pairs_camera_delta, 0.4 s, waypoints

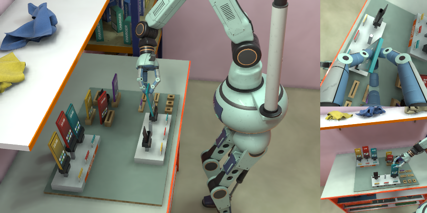R -49 -65 1709, 3 99 -15, -97 6 23, 9, tips 0 -11 147, 11 8 147, -11 8 147. Base. Camera 1231, 0 -77 -63

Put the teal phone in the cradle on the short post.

position x=+0 y=+0 z=+0 grip=+8 thumb thumb_x=+0 thumb_y=-5 thumb_z=+0 index index_x=+4 index_y=+3 index_z=+0 middle middle_x=-4 middle_y=+3 middle_z=+0
